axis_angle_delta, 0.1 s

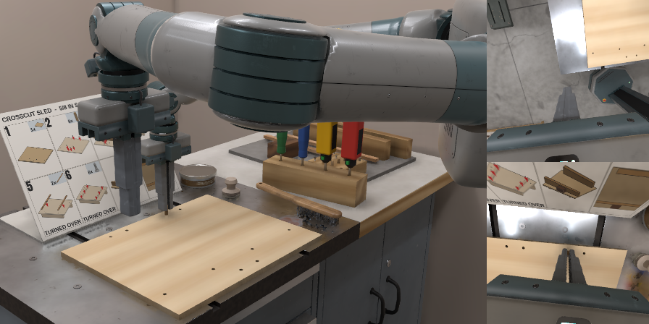R 715 -239 38, 0 0 -100, -57 -82 0, 6. L 614 284 258, 0 0 -100, -53 -85 0, 0. Base. Camera 314 1114 624, 15 -93 -32, -99 -16 1

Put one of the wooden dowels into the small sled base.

right position: 0.0 0.0 -0.8; rotation: -0.54 -0.71 -0.46 0.1; gripper: 0.0
left position: 0.0 0.0 0.0
base: 0.0 0.0 0.0
